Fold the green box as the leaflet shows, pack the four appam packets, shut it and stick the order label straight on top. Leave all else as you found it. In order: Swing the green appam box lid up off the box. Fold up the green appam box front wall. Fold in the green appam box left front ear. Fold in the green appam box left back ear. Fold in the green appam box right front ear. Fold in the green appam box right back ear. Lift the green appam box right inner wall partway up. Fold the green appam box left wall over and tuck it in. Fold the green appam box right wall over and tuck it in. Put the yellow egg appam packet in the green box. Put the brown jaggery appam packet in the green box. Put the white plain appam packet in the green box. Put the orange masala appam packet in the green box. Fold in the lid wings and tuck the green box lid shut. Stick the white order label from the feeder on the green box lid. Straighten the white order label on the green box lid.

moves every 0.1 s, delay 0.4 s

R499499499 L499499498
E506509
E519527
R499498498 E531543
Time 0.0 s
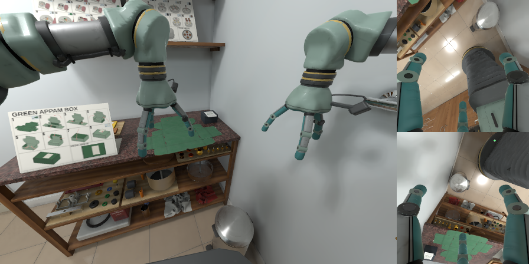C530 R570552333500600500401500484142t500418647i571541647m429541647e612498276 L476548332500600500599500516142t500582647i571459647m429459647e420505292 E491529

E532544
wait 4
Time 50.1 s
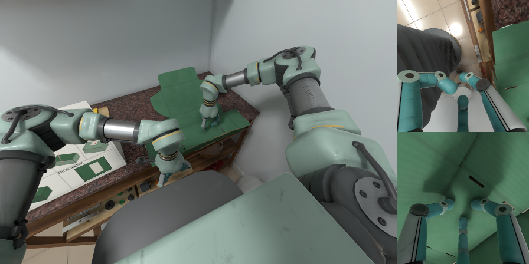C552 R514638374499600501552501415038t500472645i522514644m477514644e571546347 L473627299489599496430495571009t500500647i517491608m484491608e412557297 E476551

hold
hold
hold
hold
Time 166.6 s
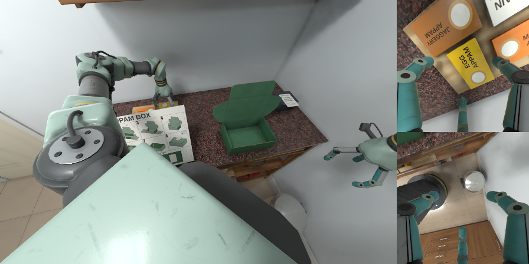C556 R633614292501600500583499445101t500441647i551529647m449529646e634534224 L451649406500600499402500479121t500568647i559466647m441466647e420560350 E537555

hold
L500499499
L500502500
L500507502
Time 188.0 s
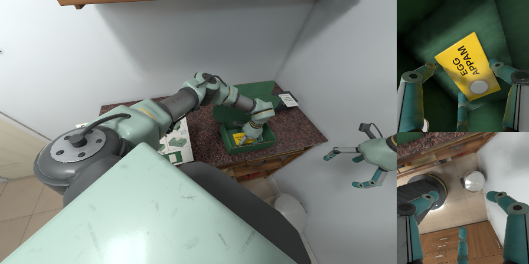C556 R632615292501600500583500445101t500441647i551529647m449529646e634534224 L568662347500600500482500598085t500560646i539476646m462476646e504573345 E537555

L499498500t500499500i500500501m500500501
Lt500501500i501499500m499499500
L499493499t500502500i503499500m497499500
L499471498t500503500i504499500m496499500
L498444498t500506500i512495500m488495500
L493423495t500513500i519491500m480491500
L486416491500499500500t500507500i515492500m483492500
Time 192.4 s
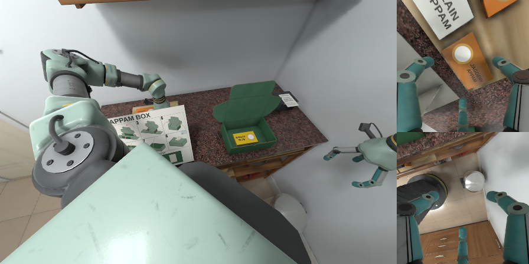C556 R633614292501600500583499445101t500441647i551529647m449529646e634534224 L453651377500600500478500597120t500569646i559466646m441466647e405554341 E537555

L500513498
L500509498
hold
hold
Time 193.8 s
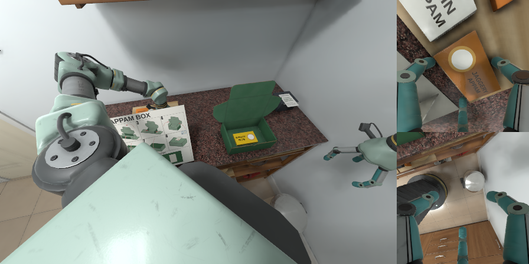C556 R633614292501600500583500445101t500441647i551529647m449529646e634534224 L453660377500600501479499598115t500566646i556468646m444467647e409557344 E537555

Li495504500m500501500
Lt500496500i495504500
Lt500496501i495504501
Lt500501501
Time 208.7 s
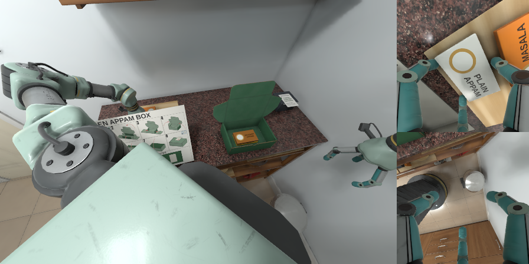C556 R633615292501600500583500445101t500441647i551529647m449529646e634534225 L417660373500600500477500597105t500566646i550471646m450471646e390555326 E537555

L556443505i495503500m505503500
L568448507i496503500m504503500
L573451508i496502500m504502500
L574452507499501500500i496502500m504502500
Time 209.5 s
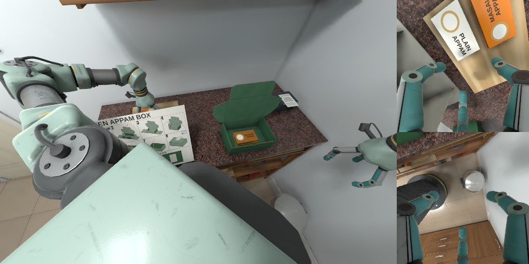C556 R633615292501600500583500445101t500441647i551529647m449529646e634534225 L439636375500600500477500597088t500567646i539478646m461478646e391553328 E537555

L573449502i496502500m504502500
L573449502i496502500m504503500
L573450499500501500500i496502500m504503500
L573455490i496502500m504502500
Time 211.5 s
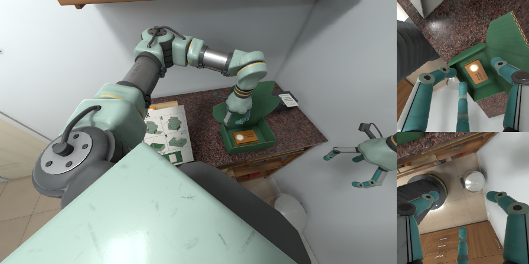C556 R633615292501600500583500445101t500441647i551529647m449529646e634534224 L541615344499600500481500598056t500567646i519489646m483490646e473548359 E537555

L525522504i496503500m504503500
Li496503500m505502500
Li496503500m505502500
Li496502500m505503500
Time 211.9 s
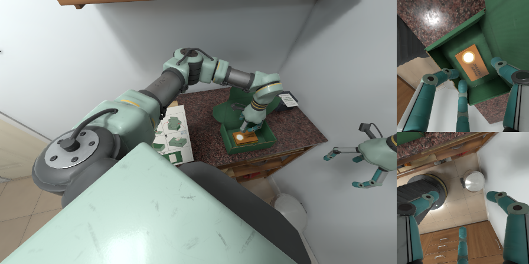C556 R633615292501600500583500445101t500441647i551529647m449529646e634534224 L562633346499600499482501598049t500567646i514491646m488493647e493560353 E537555

Li496502500
Li495503500
Lt500495500i498501499
Lt500485500i492504495m509504494
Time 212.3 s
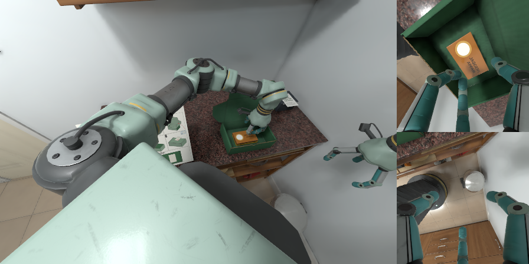C556 R632615292501600500583500445101t500441647i551529647m449529646e633534224 L568639347499600500482500598041t500567646i510494647m493496647e499564350 E537555

L499498500t500490500i496502499m503500499
Lt500491500
Lt500494500
hold
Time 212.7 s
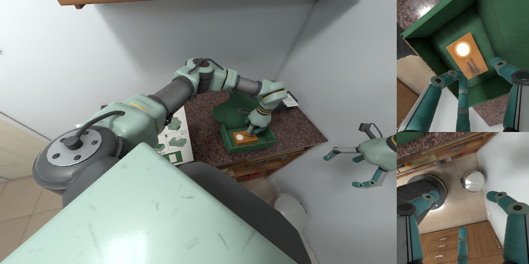C556 R633615292500600500583500445101t500441647i551529647m449529646e634534224 L568639347500600500482500598037t500566646i507496648m494498648e499564350 E537555

L499499500t500495500
Lt500495500
Lt500495500
Lt500495500
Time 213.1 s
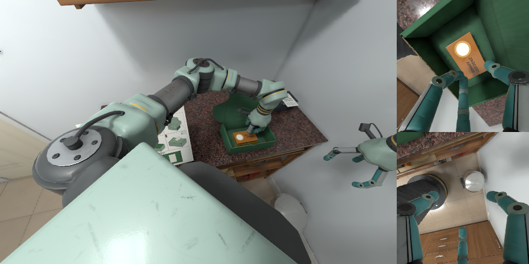C556 R632615292501600500583500445101t500441647i551529647m449529646e634534224 L568639347500600500482500598028t500552646i507497648m494498648e499564350 E537555

Lt500495500
Lt500495500
Lt500495500
Lt500495500
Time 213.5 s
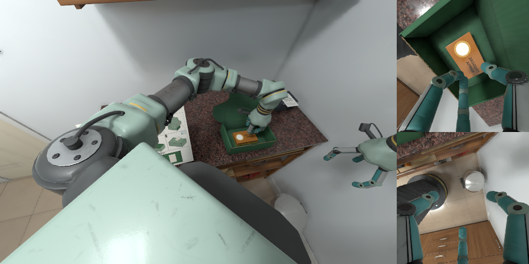C556 R633615292500600500583500445101t500441647i551529647m449529646e633534224 L569639348500600500482500598024t500546646i507497648m494498648e500564350 E537555

Lt500495500
Lt500495500
Lt500495500
Lt500495500
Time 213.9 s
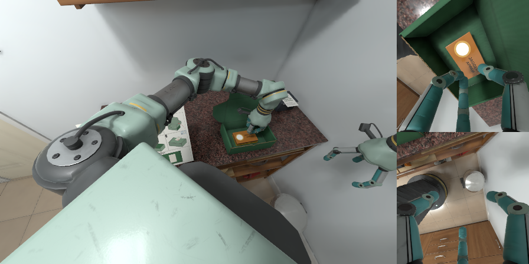C556 R633615292501600500583500445101t500441647i551529647m449529646e634534224 L569639348500600500482500598020t500540646i507497648m494498648e500564350 E537555

Lt500495500
Lt500495500
Lt500495500
Lt500495500
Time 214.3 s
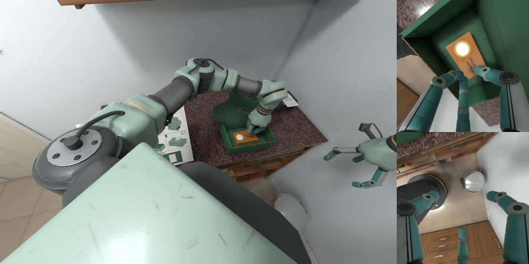C556 R633615292500600500583500445101t500441647i551529647m449529646e634534224 L569639348500600500482500598015t500534646i507497648m494498648e500564350 E537555

Lt500495500
Lt500495500
Lt500495500
Lt500495500
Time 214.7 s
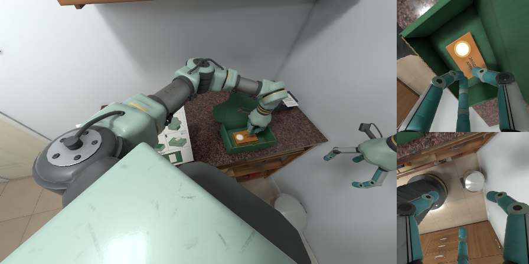C556 R633615292500600500583500445101t500441647i551529647m449529646e634534224 L569639348500600500482500598011t500527646i507497648m494498648e500564350 E537555

Lt500495500
Lt500495500
Lt500495500
L495494498t500499500i507495499m493494499
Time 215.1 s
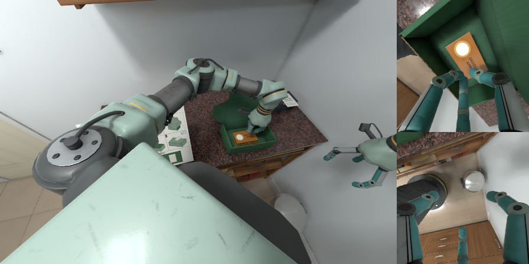C556 R633615292501600500583500445101t500441647i551529647m449529646e634534224 L569639348500600500482500598007t500521646i507497648m494498648e500564350 E537555

L484475492t500509500i514491499m486490499
L472455485t500518500i521487499m479486499
L463438480t500524500i524486500m476485500
L457432477t500526500i525485500m475485500
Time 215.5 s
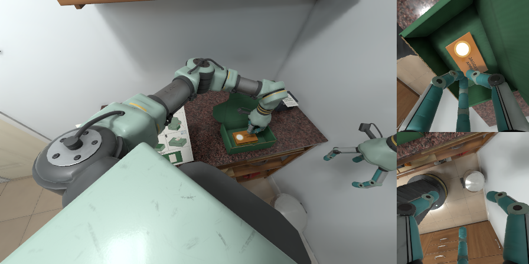C556 R633615292501600500583500445101t500441647i551529647m449529646e634534224 L569639348500600500482500598003t500515647i507497648m494498648e500564350 E537555

L456430476t500526500i525485500m475486500
L454431479t500526500i524486500m475486500
L450435489t500520499i519489499m481489499
L445443504t500512499
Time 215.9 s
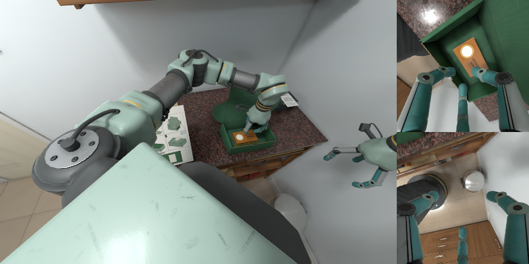C556 R632615292500600500583500445101t500441647i551529647m449529646e633534224 L562629344500600500482500598043t500531647i525486647m475485647e493557353 E537555

L441459524499499500500
L439475541i502499500m498499500
L439488553
L440494559500499501500
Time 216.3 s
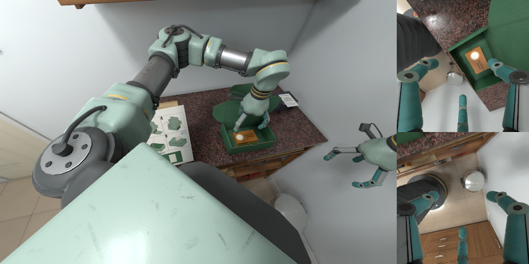C556 R633615292500600500583500445101t500441647i551529647m449529646e634534224 L549608338500600501482500598110t500563647i554469647m446469647e481544357 E537555

L442497561
L442497561
L441499560
L439501557
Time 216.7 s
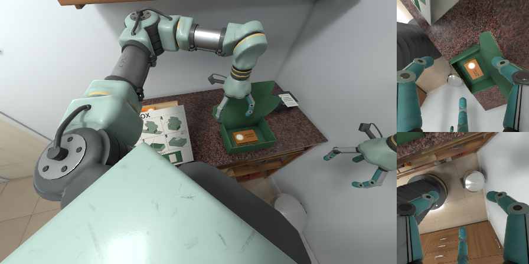C556 R633615292500600500583500445101t500441647i551529647m449529646e634534224 L531598348501600500481500598121t500568646i559466647m441466647e461538359 E537555

L434509547
L430518534501499500500
L427528517
L426535505
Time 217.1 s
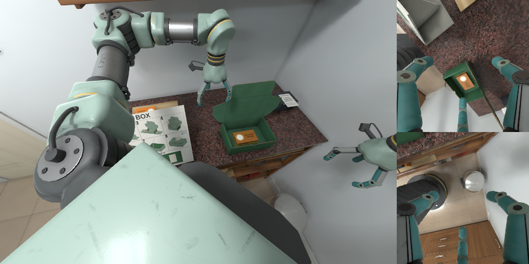C556 R633615292501600500583500445101t500441647i551529647m449529646e634534224 L514597367500600500480500598121t500568646i559466647m441466647e443537357 E537555

L426539496500499500500
L427540492
L427541491
L428541491500499501500
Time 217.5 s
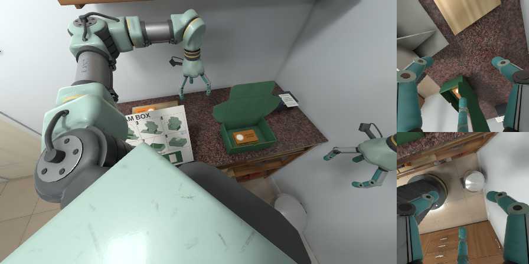C556 R633615292501600500583500445101t500441647i551529647m449529646e634534224 L493602380500600500480500598121t500568646i559466647m441466647e427541353 E537555

L427541490
L427540490
L426539489500499500500
L427539489
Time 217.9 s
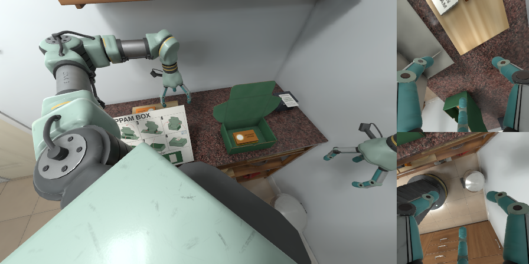C556 R633614292501600500583500445101t500441647i551529647m449529646e634534224 L470614379501600500479500598121t500568646i559466647m441466647e409548344 E537555

L426538488
L429539488
L438542489e485503478
L451542491e493505488
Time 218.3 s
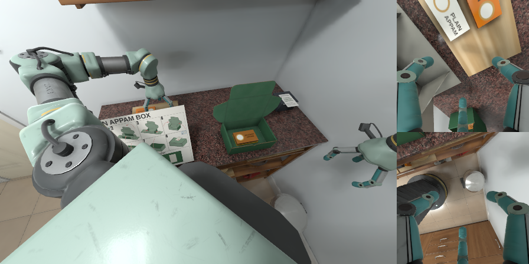C556 R633614292501600500583500445101t500441647i551529647m449529646e634534224 L447628377500600499478501598121t500568646i559466647m441466647e395552332 E537555

L469531494
hold
hold
L499500498501499500500
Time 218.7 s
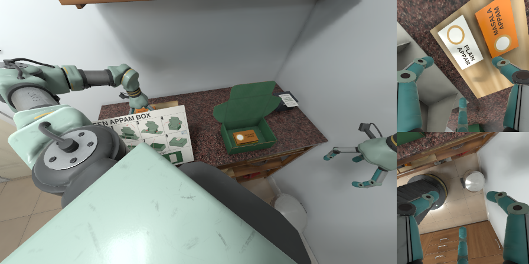C556 R633614292501600500583500445101t500441647i551529647m449529646e635534225 L425641374500600499477501597121t500568646i559466647m441466647e387553322 E537555

hold
hold
hold
L500508499
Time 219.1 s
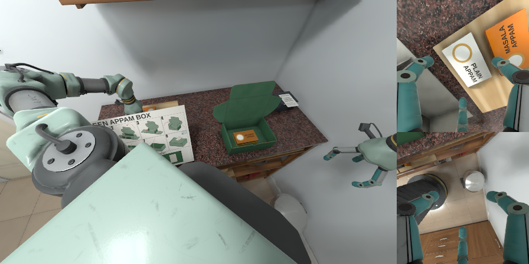C556 R633615292501600500583499445101t500441647i551529647m449529646e635534224 L418649373500600499478501597121t500568646i559466647m441466647e386554321 E537555

L501517498
L501524498
L501524498
L501521498
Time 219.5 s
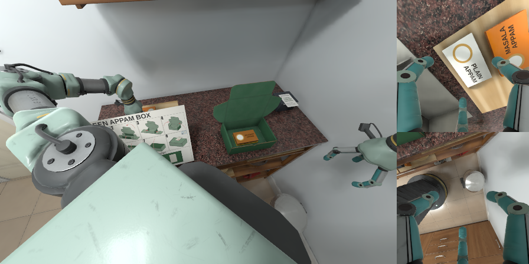C556 R633615292501600500583500445101t500441647i551529647m449529646e635534225 L418649373500600500477500597121t500568646i559466647m441466647e385554321 E537555

L500517498
L500511498
hold
hold
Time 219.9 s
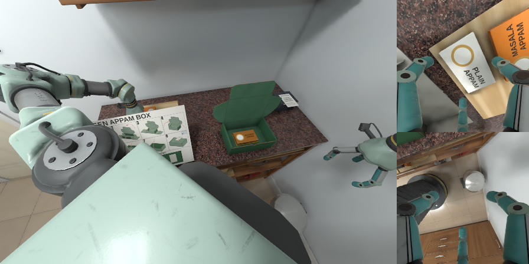C556 R633615292501600500583499445101t500441647i551529647m449529646e634534224 L418655372500600500477500597121t500568646i559466647m441466647e388554324 E537555

hold
hold
hold
Lt500494500i496502500m503502500
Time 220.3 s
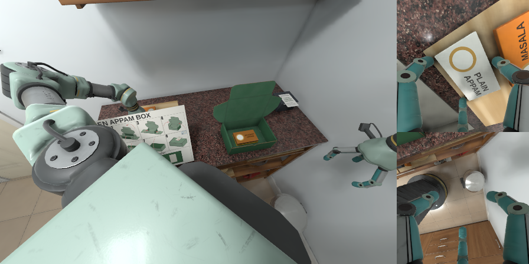C556 R633615292501600500583499445101t500441647i551529647m449529646e634534224 L418660372500600500477500597121t500568646i559466647m441466647e390555326 E537555

Lt500493500m504502500
Li495503500m504502500
Li495503500m505503500
Li495503500m505503500
Li495503500m505503500
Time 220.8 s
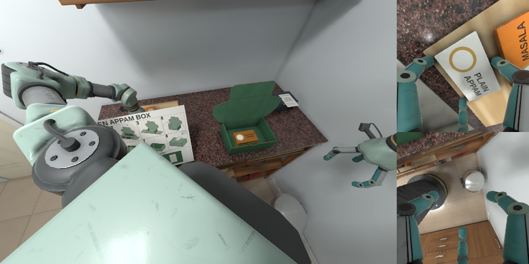C556 R633615292501600500583500445101t500441647i551529647m449529646e634534225 L418660372500600500477500597117t500565646i559466646m442466647e390555327 E537555

Lt500498500i494503500m505503500
Lt500497500i494503500m505503500
Li494503501m505503501
Lt500502501i494503501m505503501
hold
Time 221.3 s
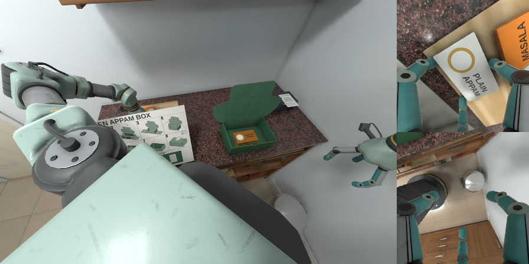C556 R633615292501600500583500445101t500441647i551529647m449529646e634534225 L418660372500600500477500597106t500562646i553469646m447470646e390555327 E537555

Lt500501500i495503500
Lm504502500
Li496503500
Li495503500m504502500
Lm504503500
Li500501500
Li501500500m504503500
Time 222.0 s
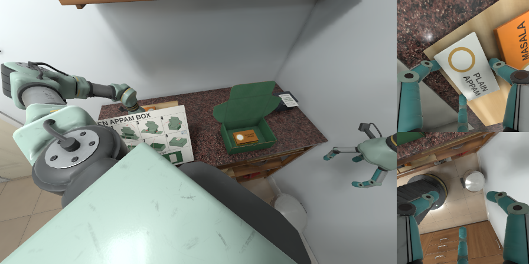C556 R633615292501600500583500445101t500441647i551529647m449529646e634534225 L418660372501600500477500597098t500562646i547473646m453472647e390555327 E537555

Lm504503500
Lm504503500
Lm504503500
Lm504503500
hold
Lm504503500
Lt500489500i493504500m506504499
Lt500484500i486508499m513508498
Lt500480500i480512498m518511497
Lm516513497
Lt500479499i487512498m513514498
Lt500480499i492512498m507514498
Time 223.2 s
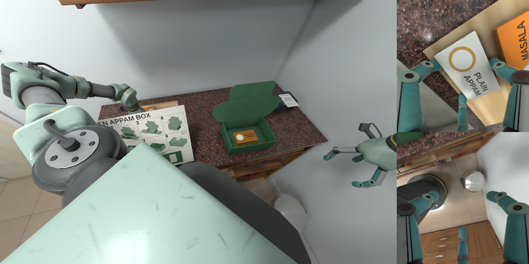C556 R633615292501600500583500445101t500441647i551529647m449529646e634534225 L418660372501600500477500597094t500562646i545473646m457474646e390555327 E537555

Li493513498m507515498
hold
Li493514498m506516498
L500498499
L500493499
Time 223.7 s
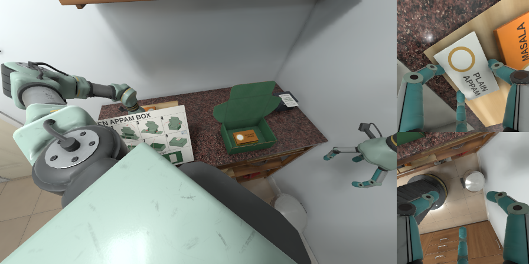C556 R633615292501600500583500445101t500441647i551529647m449529646e634534225 L418660372500600500477500597081t500560646i536475646m466475646e390555327 E537555

L502485499i495513498m505516498
L511466500
L522448502
L540440504i497514498m504516497
L555441506
L566445508
L571448509500501501500
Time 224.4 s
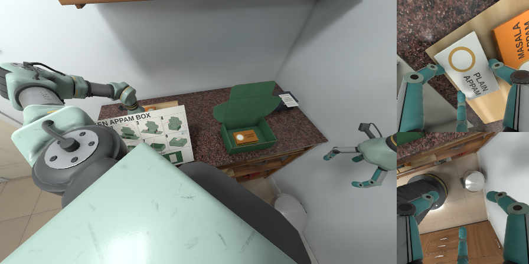C556 R633615292501600500583499445101t500441647i551529647m449529646e635534224 L418657372500600500477500597081t500560646i535476646m465476646e389554324 E537555

L573449508i498514498m503515498
L573449506
L573448504500501500500
L573448502
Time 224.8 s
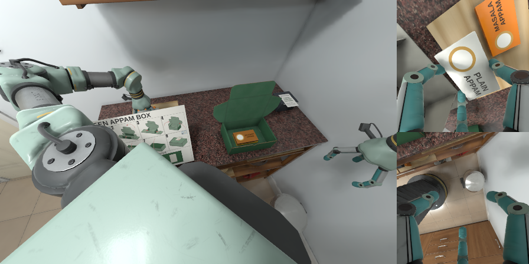C556 R633614292501600500583500445101t500441647i551529647m449529646e635534225 L433639375500600500477500597081t500560646i535476646m465476646e389553326 E537555

L573447501
L573447501
L573448500500501500500
L573449498e562473531
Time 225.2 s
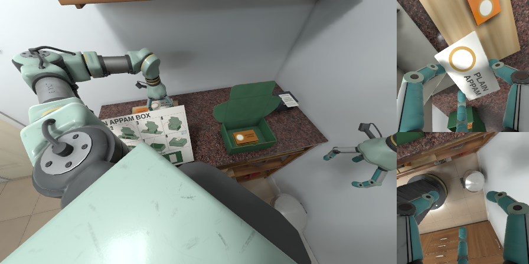C556 R633615292501600500583499445101t500441647i551529647m449529646e634534224 L455624377500600500478500597081t500561646i536477646m465476646e399551336 E537555

L573454489
L571462477500501500500
L566478459
L559493444
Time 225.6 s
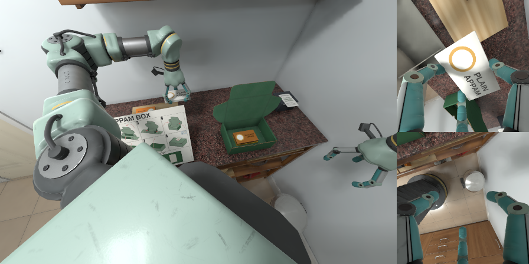C556 R633615292501600500583499445101t500441647i551529647m449529646e634534224 L478608378500600500478500598081t500561646i536477646m465477646e414546347 E537555

L552505433500501499500
L549512429
L550519433499502499500
L554526441
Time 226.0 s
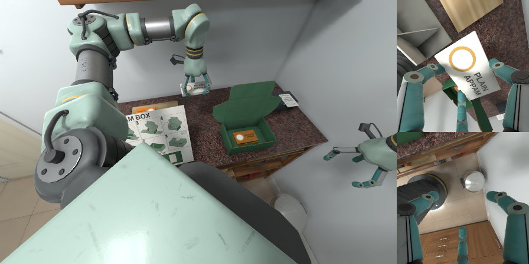C556 R633615292501600500583499445101t500441647i551529647m449529646e634534224 L500596373500600500479500598081t500561646i536477646m465477646e432538355 E537555

L560536459
L564544477
L566550493
L566554502
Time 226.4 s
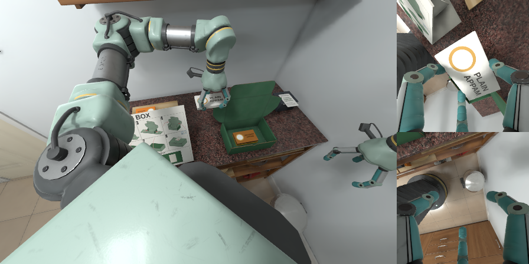C556 R633614292501600500583500445101t500441647i551529647m449529646e634534224 L517599353500600501480499598081t500561646i536477646m465477646e447540358 E537555

L565555507
L565556509
L565556510501501499500
L562553510
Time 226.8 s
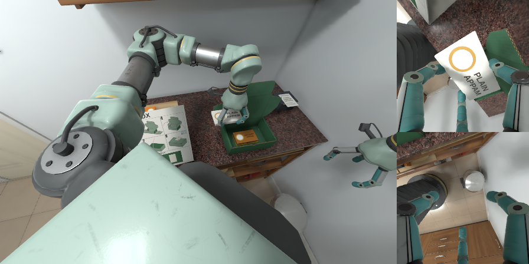C556 R633615292501600500583500445101t500441647i551529647m449529646e634534224 L536611343500600500481500598081t500561646i536477646m465477646e468548360 E537555

L544539508
L524522505
hold
hold
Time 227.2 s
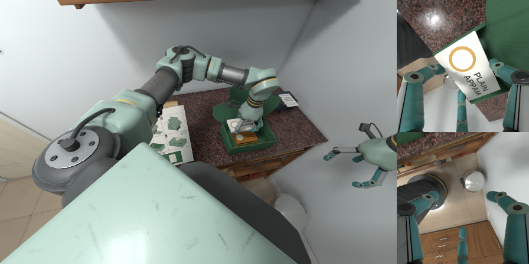C556 R633615292501600500583500445101t500441647i551529647m449529646e634534224 L557629345499600499481501598081t500561646i536477646m465477646e488560355 E537555

hold
Li499514498m504515498
L499501500
L499513500
